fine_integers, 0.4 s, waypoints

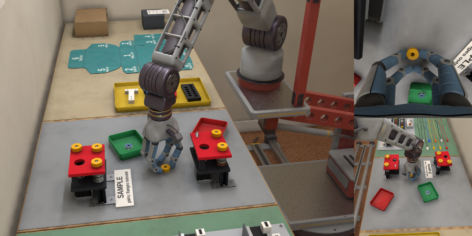R 731 444 815, -1 -1 -100, 89 45 -1, 22, tips 18 -19 147, 18 19 147, -18 7 143, -18 -7 143. Camera 839 1392 1502, -14 -86 -50, -99 16 0
73084,44363,81536,-16474,-26732,130,2229,1842,-1933,14741,1842,1896,14690,-1842,718,14322,-1842,-674,14342

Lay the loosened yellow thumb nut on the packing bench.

73099,44375,81521,-16467,-26739,133,2866,1842,-2326,14674,1842,2400,14687,-1842,1380,14369,-1842,-1318,14377
